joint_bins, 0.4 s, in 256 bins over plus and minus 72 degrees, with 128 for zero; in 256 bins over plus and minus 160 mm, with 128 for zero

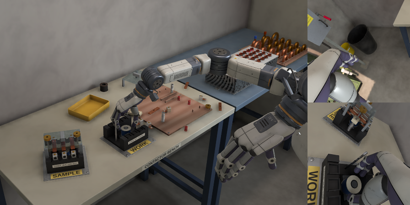R joints 92 49 -94 72 78 -53 23, 717 -331 58, 2 0 -100, 99 10 2, 46, tips 15 16 125, 24 77 126, 7 77 126, -10 41 63, -21 39 57. L joints 129 57 -84 88 91 -98 31, 527 337 390, 0 0 -100, -100 0 0, 96, tips 15 12 123, 21 -106 124, 4 -106 125, -13 -107 122, -28 -104 102. Torso joints 556. Base. Camera 836 896 904, -16 -84 -51, -99 17 3

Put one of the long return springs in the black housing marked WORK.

140 138 131 140 132 115 127 78 128 135 128 128 121 128 128 121 128 128 128 130 128 128 130 128 128 128 128 128 128 128 255 128 128 128 128 128 128 128 128 128 128 128 128 128 128 128 129 128 128 128
